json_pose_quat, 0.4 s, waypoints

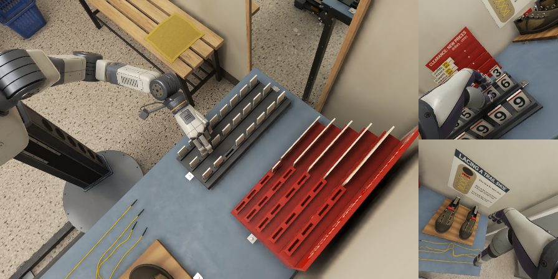R 498 6 506, 0 0 -100, 100 0 0, 96, tips 15 -12 123, 21 106 124, 4 106 125, -13 107 122, -28 104 102. L 347 510 64, 42 2 -91, -90 -4 -43, 16, tips 16 -44 123, 21 -75 126, 4 -75 125, -9 -33 67, -20 -33 62. Base. Camera 713 439 990, -37 10 -92, 55 82 -13
{"right": {"position": [0.498, 0.006, 0.506], "rotation": [0.001, -0.707, -0.707, 0.000], "gripper": 0.096, "thumb": [0.015, -0.012, 0.123], "index": [0.021, 0.106, 0.124], "middle": [0.004, 0.106, 0.125], "ring": [-0.013, 0.107, 0.122], "little": [-0.028, 0.104, 0.102]}, "left": {"position": [0.347, 0.510, 0.064], "rotation": [0.158, -0.705, 0.675, -0.150], "gripper": 0.016, "thumb": [0.016, -0.044, 0.123], "index": [0.021, -0.075, 0.126], "middle": [0.004, -0.075, 0.125], "ring": [-0.009, -0.033, 0.067], "little": [-0.020, -0.033, 0.062]}, "base": [0.000, 0.000, 0.000]}

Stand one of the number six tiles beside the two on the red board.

{"left": {"position": [0.347, 0.510, 0.057], "gripper": 0.014, "thumb": [0.017, -0.050, 0.121], "index": [0.021, -0.074, 0.126], "middle": [0.003, -0.074, 0.126], "ring": [-0.010, -0.033, 0.067], "little": [-0.019, -0.034, 0.063]}}
